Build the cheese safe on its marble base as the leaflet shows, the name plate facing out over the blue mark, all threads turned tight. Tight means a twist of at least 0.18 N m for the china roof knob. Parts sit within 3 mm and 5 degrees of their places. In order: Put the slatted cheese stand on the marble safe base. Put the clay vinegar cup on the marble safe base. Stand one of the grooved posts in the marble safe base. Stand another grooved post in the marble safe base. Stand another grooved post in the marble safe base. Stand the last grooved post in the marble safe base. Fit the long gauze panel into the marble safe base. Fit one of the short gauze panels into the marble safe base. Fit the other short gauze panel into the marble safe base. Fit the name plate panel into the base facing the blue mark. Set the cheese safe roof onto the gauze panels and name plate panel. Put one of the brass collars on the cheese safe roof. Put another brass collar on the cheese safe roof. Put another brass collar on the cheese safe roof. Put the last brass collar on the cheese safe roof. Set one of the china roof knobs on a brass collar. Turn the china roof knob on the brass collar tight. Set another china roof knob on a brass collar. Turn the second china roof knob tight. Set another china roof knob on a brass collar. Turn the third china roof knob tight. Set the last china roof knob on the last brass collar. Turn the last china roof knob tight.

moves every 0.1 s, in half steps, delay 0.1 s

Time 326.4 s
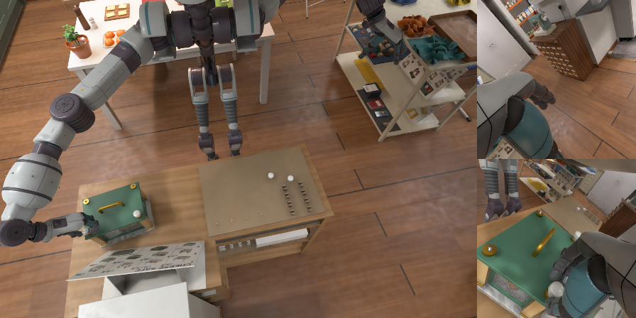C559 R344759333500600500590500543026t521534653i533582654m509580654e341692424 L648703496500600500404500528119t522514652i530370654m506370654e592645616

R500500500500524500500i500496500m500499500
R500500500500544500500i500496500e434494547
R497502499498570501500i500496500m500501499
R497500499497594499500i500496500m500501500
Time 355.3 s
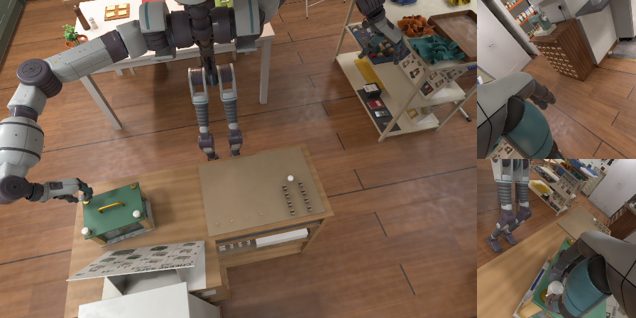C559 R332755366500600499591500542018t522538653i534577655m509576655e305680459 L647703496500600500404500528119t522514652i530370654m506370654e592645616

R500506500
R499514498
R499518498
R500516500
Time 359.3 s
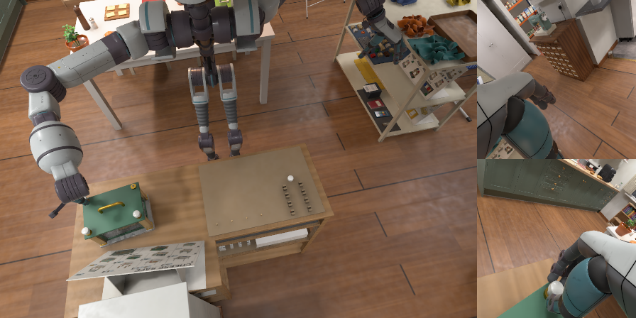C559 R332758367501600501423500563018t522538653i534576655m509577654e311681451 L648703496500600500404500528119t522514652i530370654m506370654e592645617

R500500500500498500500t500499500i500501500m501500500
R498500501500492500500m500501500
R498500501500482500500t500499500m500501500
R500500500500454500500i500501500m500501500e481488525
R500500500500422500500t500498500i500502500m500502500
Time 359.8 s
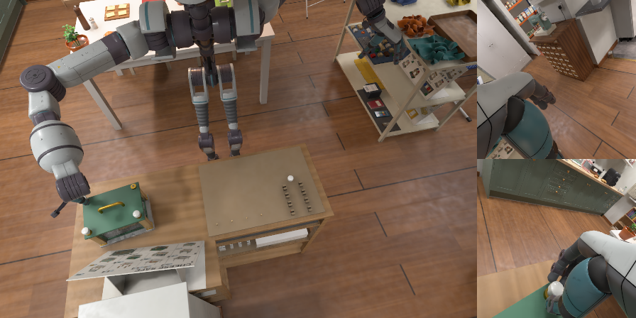C559 R332758367501600501419500558021t522536653i534577655m509578655e311681452 L648703496500600500404500528119t522514652i530370654m506370654e592645617

R501500502499404498500t500494500i500507500m500506500
R499500503499398498500m500508500e451492577
R499500503497396499500t500497500m500505500
R501500502497396499500i499502500
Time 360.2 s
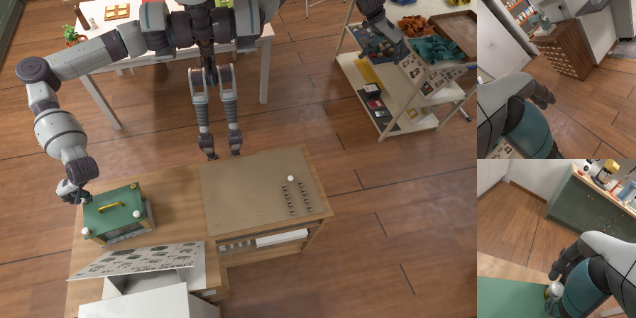C559 R332758367500600502400500498032t522531653i534583655m509584655e303679463 L648703496500600500404500528119t522514652i530370654m506370654e592645616

R501502502499398498500t500501500m500499500
R499500503498398496500
R499498503498400496500
R497500504496406497500
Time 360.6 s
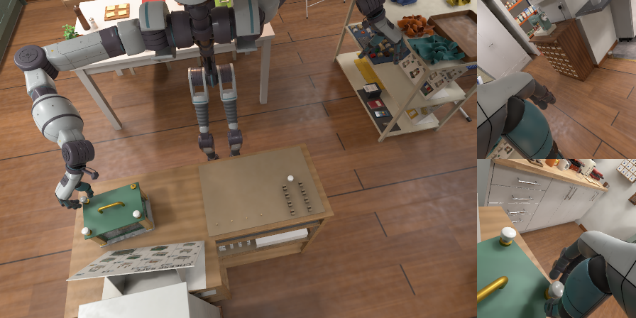C559 R332758367499600503429501429033t522531653i533585655m509585655e293681483 L648703496500600500404500528119t522514652i530370654m506370654e592645617

R498500501496414495500
R497498499497426495500
R497498499498434496500
R498502501500436496500
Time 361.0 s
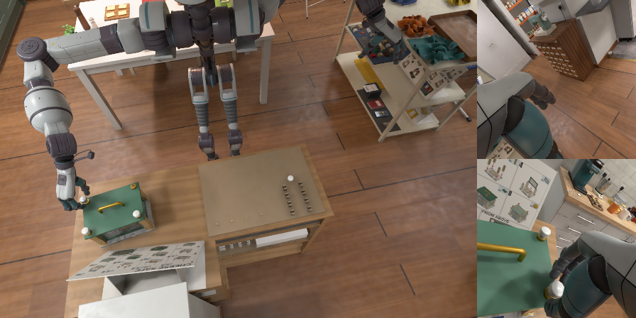C559 R332758367498600502485501401033t522531653i533585655m509585655e289682496 L647703496500600500404500528119t522514652i530370654m506370654e592645617

R498500501500438496500
R497498499498440496500
R497500499499440498500e502492486
R499500498501440497500
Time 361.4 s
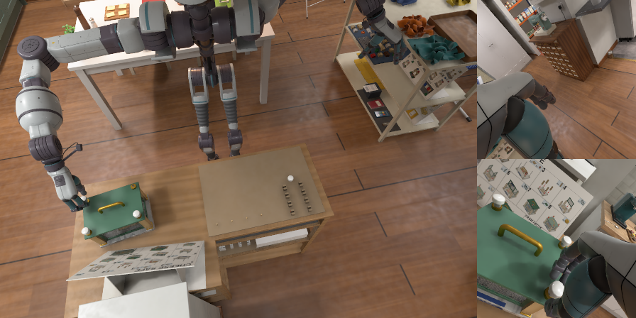C559 R332758367498600501531501405033t522531653i533585655m509585655e289682498 L648703496500600500404500528119t522514652i530370654m506370654e592645617

R500498496501440497500
R499502498501438497500
R499500498501432497500
R499498498504424498500e521494434
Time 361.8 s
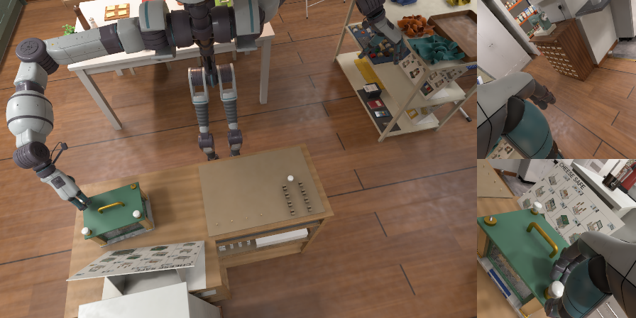C559 R332758367498600499569501428033t522531653i533585655m509585655e290681492 L648703496500600500404500528119t522514652i530370654m506370654e592645617

R500500500504416498500
R501498497504406498500
R501500497504400498500e550498392
R503500496504398500500
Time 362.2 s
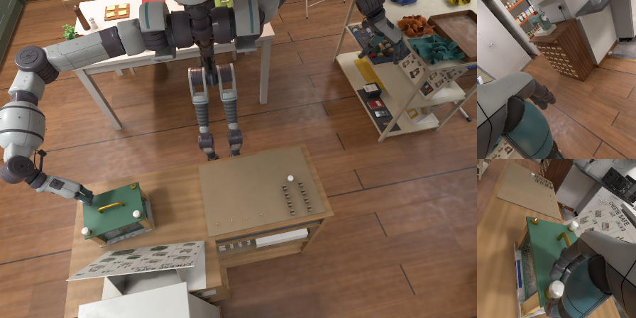C559 R331758367499600499598501481033t522531653i533585655m509585655e295681477 L647703496500600500404500528119t522514652i530370654m506370654e592645616

R504498498503406501500
R504500498503442501500
hold
R499498503504498503500
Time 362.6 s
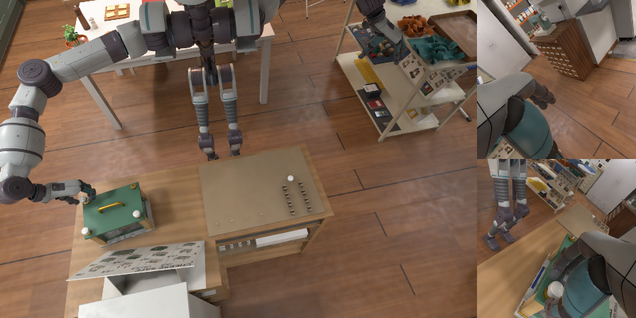C559 R332758366501600498591500542033t522531653i533585655m509585655e305682460 L648703495500600500404500528119t522514652i530370654m506370654e592645616

hold
R500500500t500503500i500497500m500497500
Rt500506500i500494500m500494500
R501502497502502499500
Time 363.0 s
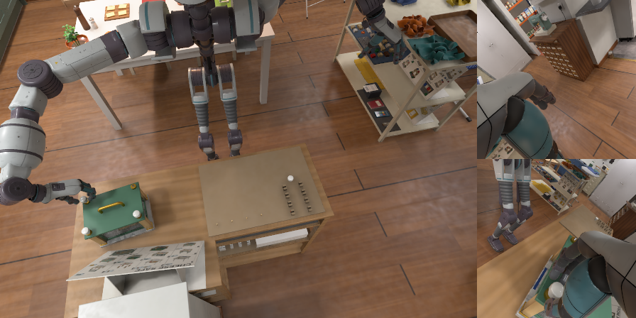C559 R331758367500600499590501543032t522532653i533584655m509584655e305682459 L647703496500600500404500528119t522514652i530370654m506370654e592645617

Rt500505500i500494500m500494500
R498502501500504500500t499500500i500494500m500494500
R498500501500506500500i500494500m500499500
R498500501500512500500t500504499i500498499m500497499
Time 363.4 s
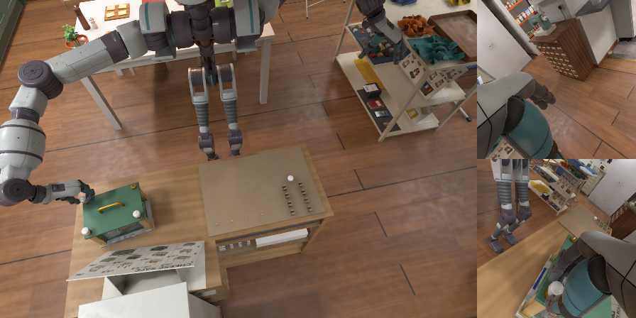C559 R332758367500600500591500541021t522536654i534578655m509578655e305682459 L648703496500600500404500528119t522514652i530370654m506370654e592645617

R498502501500526500500t501511497i499497498m499495497e485496520
R498502501500546500500t502516496i499495498m499493497
R498500501498574501500t502516496i499494498m499493497
R499500503498596501500e450498593
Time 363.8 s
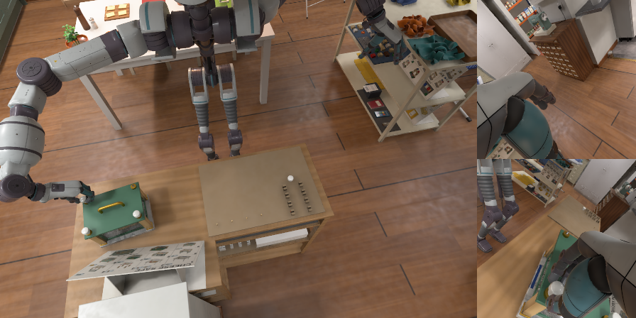C559 R332759367499600501597500522019t521538653i534577655m509577655e302681464 L648703495500600500404500528119t522514652i530370654m506370654e592645616

R499500503497600499500t502514496i499493498m500493497
R501500502497596499500
R500500500497586499500
R501500502497574499500
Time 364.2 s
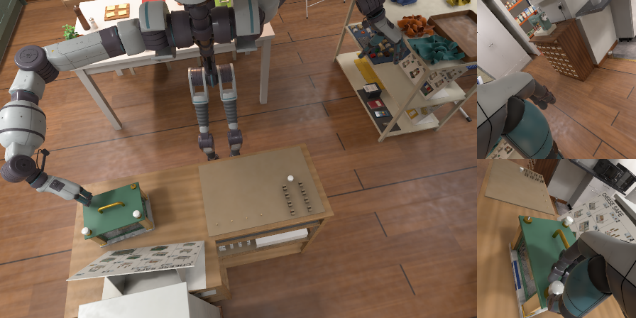C559 R331758367498600502589502455018t521538653i534576655m509577655e293681483 L648703496500600500404500528119t522514652i530370654m506370654e592645617

R501500502496568500500
R501500502496566502500
R501500502498564501500
R500500500498562501500
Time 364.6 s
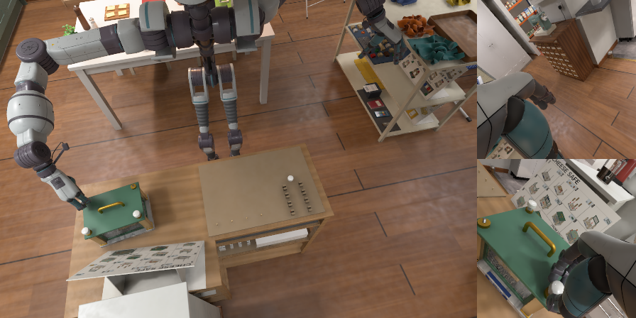C559 R332758367499600502555502416018t521538653i534576655m509577654e289682494 L648703496500600500404500528119t522514652i530370654m506370654e592645616

R500500500498560501500
R502500499498562501500
R500500500498564501500
R500500500499564503500
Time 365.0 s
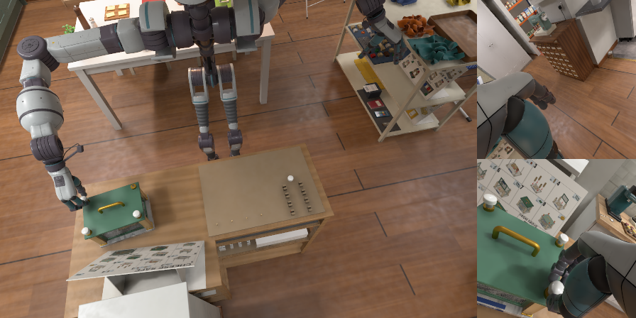C559 R332758367500600502512502401018t521538653i534576655m509577654e289682498 L648703496500600500404500528119t522514652i530370654m506370654e592645616

R502500499499570503500e505490473
R502498499499578503500
R502498499499586503500
R501500497502596504500e525486419
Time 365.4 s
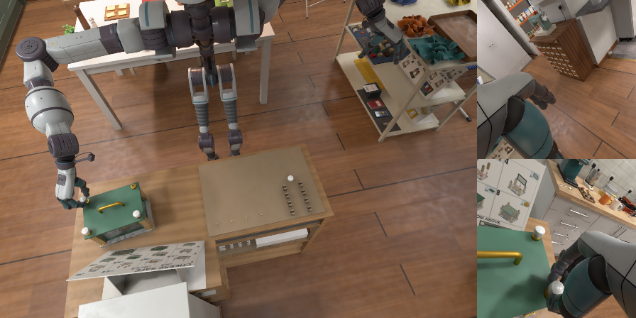C559 R332758367501600501462501408018t521538653i534576655m509577654e290681493 L647703496500600500404500528119t522514652i530370654m506370654e592645617

R499500498502606504500
R499498498502610504500
R499498498502610504500
R499498498504610505500e558494394
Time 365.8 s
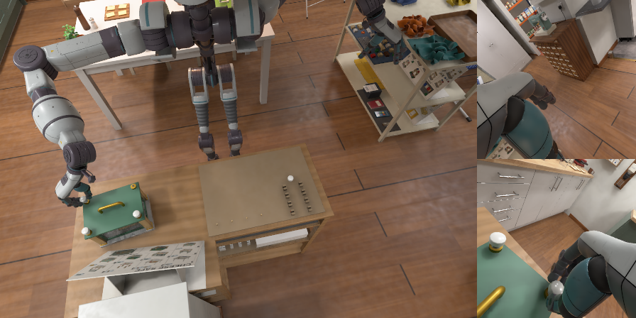C559 R332759367502600500409502458018t522538653i534576655m509577654e296679475 L648703496500600500404500528119t522514652i530370654m506370654e592645616

R499498498504610505500
R499498498504610503500e558504412
R499498498504606503500
R500498500504570503500
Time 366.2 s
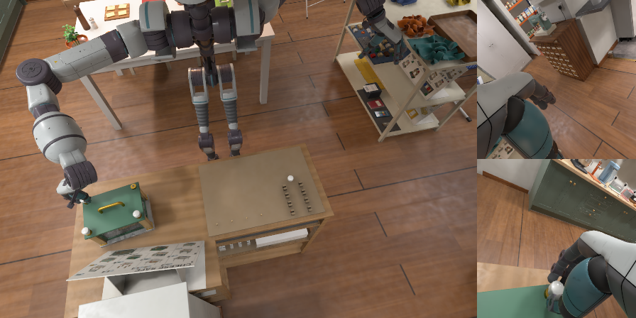C559 R332759367501600500407501537018t521538653i534576655m509577654e307679456 L648703496500600500404500528119t522514652i530370654m506370654e592645616

R500498500503528501500
hold
hold
hold
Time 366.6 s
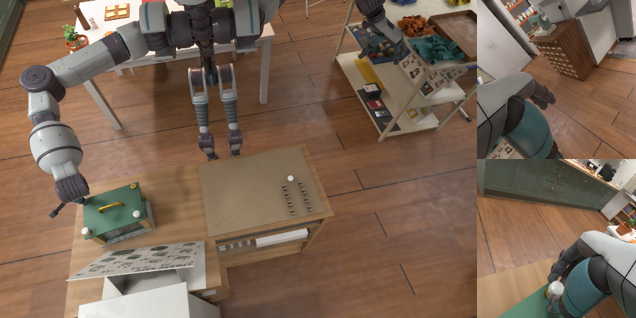C559 R332759367501600500423500564018t521538653i534576655m509577654e311681451 L647703496500600500404500528119t522514652i530370654m506370654e592645616

hold
R498498501
R498496501
Rt504514497i498493498
hold
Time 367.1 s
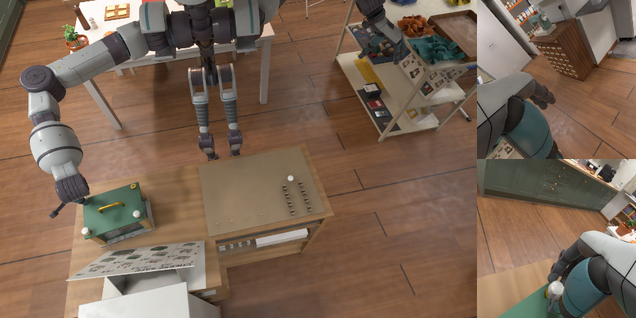C559 R332759367501600501423500563018t521538653i534576655m509577654e311681451 L648703496500600500404500528119t522514652i530370654m506370654e592645616

hold
Rt502508498i499496499m500496499
R498498501500496500500t500501500i500499500m500499500
R498498501500488500500t500499500i501500500m500501500
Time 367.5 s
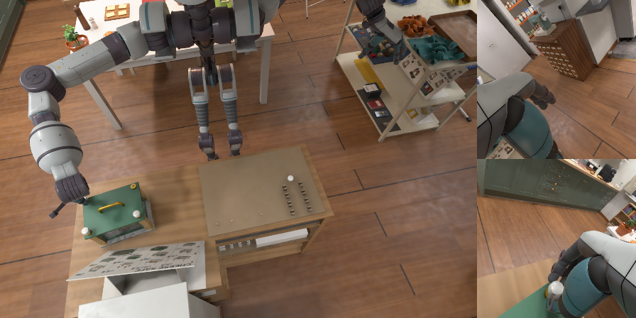C559 R332759367501600501422500563019t522538653i533577655m509577655e311681451 L648703496500600500404500528119t522514652i530370654m506370654e592645616

R498498501500476500500i500501500
R501498502500446500500t500500499m500501499e480486527
R501500502500416500500t499500500i500502500m500502500
R501498502500400500500t499496499i500505500m500505500
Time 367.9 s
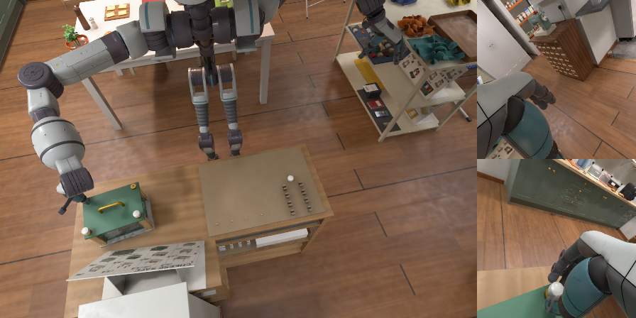C559 R332758366501600501408500538022t522535653i534578655m509579654e309680454 L648703495500600500404500528119t522514652i530370654m506370654e592645617

R502502504499396498500t499494500i500507500m500507500e450496580
R502500504499396498500m500505500
R501500502499396498500t500499500m500502500
R501500502498396496500
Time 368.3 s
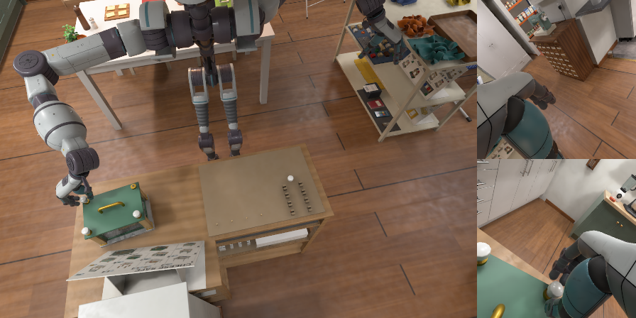C559 R332758367499600503407500464034t521530653i534584655m509585655e299678469 L648703496500600500404500528119t522514652i530370654m506370654e592645617

R499500503498398496500
R499500503496402497500
R501498502496406495500
R499500503497416495500
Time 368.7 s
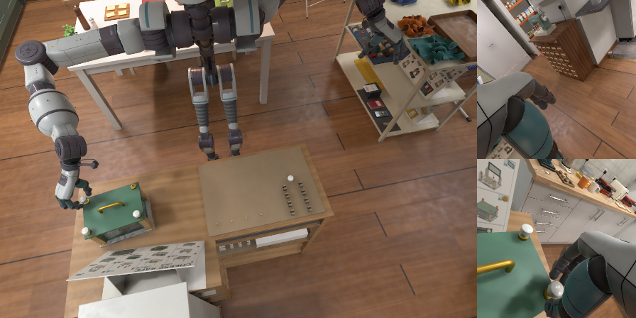C559 R332758367498600503455502411033t521531653i534585655m509585655e291681488 L647703496500600500404500528119t522514652i530370654m506370654e592645617

R498500501498428496500
R499500498498434496500
R499500498498436496500
R500500500498438496500
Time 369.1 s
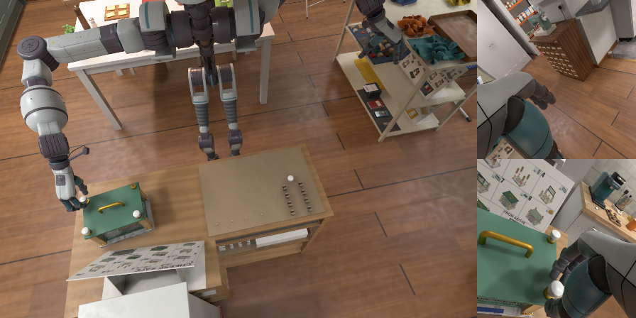C559 R332758367498600502506502400033t521531653i534585655m509585655e289682497 L648703496500600500404500528119t522514652i530370654m506370654e592645617

R498500501500440496500
R497500499501440497500
R499500498501438497500e505494473
R501500497501436497500
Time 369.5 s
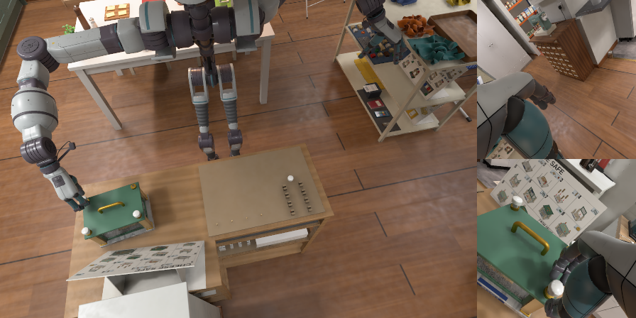C559 R331758367498600501549502413033t521531653i534585655m509585655e289682497 L647703496500600500404500528119t522514652i530370654m506370654e592645616

R501498497501434497500
R502502499501428497500e518492440
R502500499501420497500
R501496497502412499500
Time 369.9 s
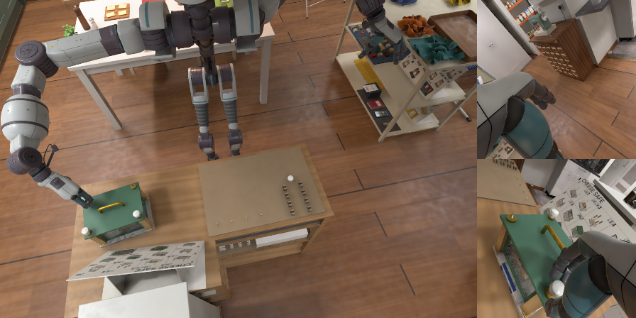C559 R331758367499600499585501448033t521531653i534585655m509585655e291681488 L647703496500600500404500528119t522514652i530370654m506370654e592645616

R501500497504404500500
R503500496504398500500e553498390
R503502496504396500500
R504500498503420501500
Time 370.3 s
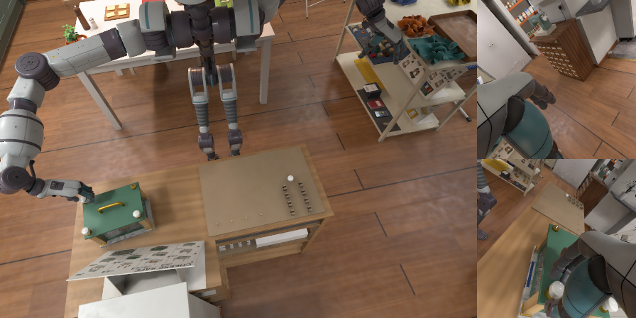C559 R331758367500600499599501517033t521531653i534585655m509585655e299681469 L647703496500600500404500528119t522514652i530370654m506370654e592645616

R504500498503460501500
hold
R499500503
R499502503503500501500
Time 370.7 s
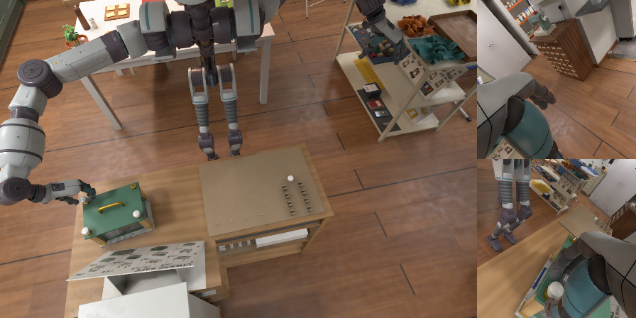C559 R331758367500600499591500542033t521531653i534585655m509585655e305681459 L648703496500600500404500528119t522514652i530370654m506370654e592645616

hold
hold
hold
hold
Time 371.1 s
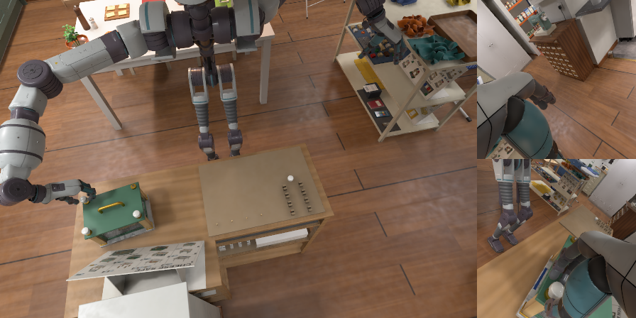C559 R331758367500600500591500542033t521531653i534585655m509585655e305681459 L648703496500600500404500528119t522514652i530370654m506370654e592645617

R500500500
hold
hold
R502502499t500502500i500497500m500498500
R502502499500502500500t500505500i500494500m500495500
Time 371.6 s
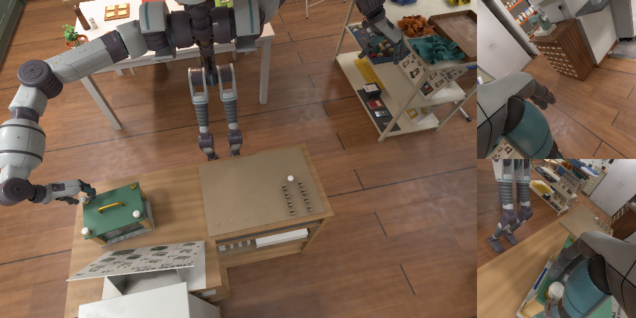C559 R331758367500600500591500542033t521531653i534585655m509585655e305681459 L648703496500600500404500528119t522514652i530370654m506370654e592645617

R499502498t500505500i500494500m500495500
R499500498499504498500t500504500i500494500m500495500
R500500500499506498500t500504500i500494500m500495500
R500500500500510500500t500499500i500498500m500495500
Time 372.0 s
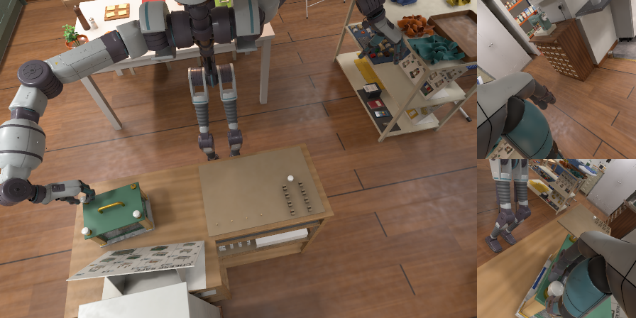C559 R332759367500600500592500540022t522536653i534578655m509579655e305681459 L648703496500600500404500528119t522514652i530370654m506370654e592645617

R500502500500524500500t500501500i500497499m500499500e487494520
R500502500500544500500t501506498i499496498m500498498
R498500501498572501500t501513497i499494498m500497498
R498500501498594501500t502515496i499493498m500495497
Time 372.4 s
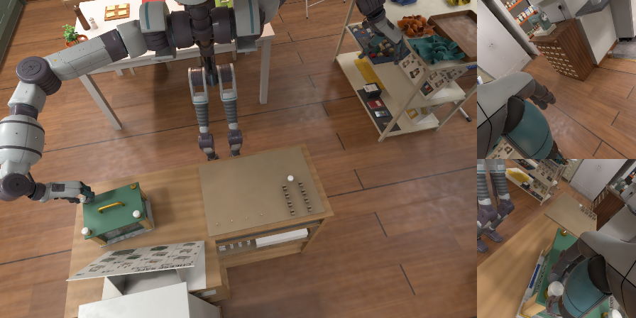C559 R332759367499600501599500517020t521536653i534576655m509577654e303681463 L648703496500600500404500528119t522514652i530370654m506370654e592645616

R499498503497600499500m500495498e451496601
R499498503497596499500i498492498
R501498502497586499500
R501498502497576499500
